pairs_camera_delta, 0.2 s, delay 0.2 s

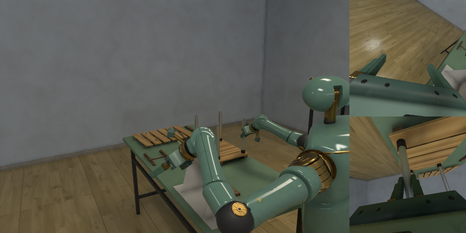R 451 125 1919, -30 45 84, -90 15 -40, 21. L -45 185 1064, -66 51 54, 49 -25 84, 110. Base. Camera 828, -4 -96 -28

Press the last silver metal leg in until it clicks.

R: position x=+1 y=+5 z=+1 rotation rx=-0.2 ry=+0.0 rz=+0.0 grip=-10 | L: position x=+0 y=+0 z=+0
